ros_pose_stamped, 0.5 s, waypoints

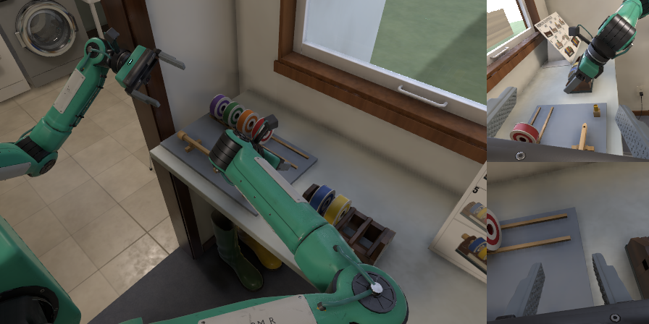R 679 -128 120, 74 -5 -67, -7 -100 0, 54. L 602 162 275, 20 -96 -18, -91 -11 -40, 110. Camera 168 -473 741, 52 47 -71, 64 -76 -3
right_pose: {position: {x: 0.6788, y: -0.1282, z: 0.1195}, orientation: {x: 0.914, y: -0.031, z: 0.404, w: 0.014}}
right_gripper: {position: 0.0536}
left_pose: {position: {x: 0.6015, y: 0.1622, z: 0.2749}, orientation: {x: 0.481, y: -0.598, z: 0.571, w: 0.291}}
left_gripper: {position: 0.1100}

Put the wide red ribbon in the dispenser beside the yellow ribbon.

right_pose: {position: {x: 0.7566, y: 0.0215, z: 0.0971}, orientation: {x: 0.906, y: -0.026, z: 0.422, w: 0.015}}
left_pose: {position: {x: 0.6013, y: 0.1634, z: 0.2750}, orientation: {x: 0.480, y: -0.599, z: 0.571, w: 0.291}}
